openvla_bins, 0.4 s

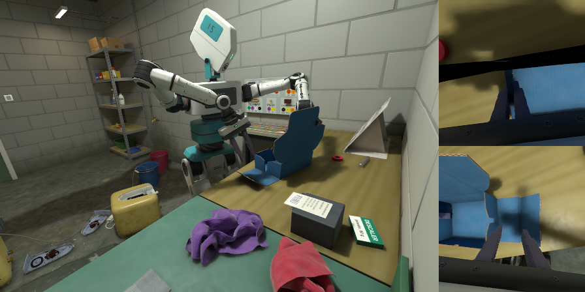R 124 43 866, 44 85 29, -83 51 -23, 45. L 423 55 1018, 8 94 32, -82 24 -52, 9. Base. Camera 437, -6 -94 -32

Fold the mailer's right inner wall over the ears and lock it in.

94 168 78 100 93 155 90 128 128 128 128 128 128 0 128 128 128
